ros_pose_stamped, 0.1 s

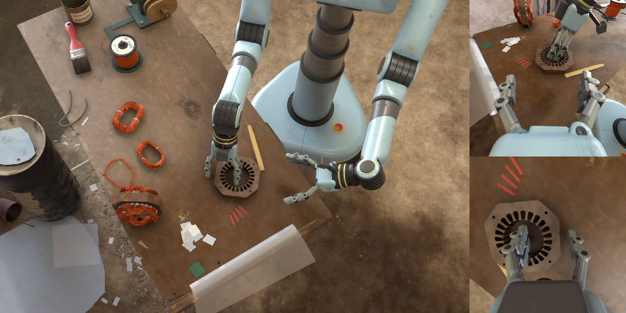R 596 -226 15, 35 3 -93, 7 -100 -1, 70. L 597 -44 92, 10 -90 -43, -99 -11 0, 104. Camera 1181 -66 1377, -43 -9 -90, -24 97 1
right_pose: {position: {x: 0.5959, y: -0.2264, z: 0.0155}, orientation: {x: -0.983, y: -0.034, z: -0.180, w: 0.012}}
right_gripper: {position: 0.0696}
left_pose: {position: {x: 0.5968, y: -0.0440, z: 0.0917}, orientation: {x: 0.631, y: -0.564, z: 0.397, w: 0.355}}
left_gripper: {position: 0.1040}

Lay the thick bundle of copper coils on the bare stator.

right_pose: {position: {x: 0.5940, y: -0.2263, z: 0.0199}, orientation: {x: -0.983, y: -0.034, z: -0.180, w: 0.012}}
left_pose: {position: {x: 0.5969, y: -0.0439, z: 0.0917}, orientation: {x: 0.631, y: -0.564, z: 0.397, w: 0.355}}
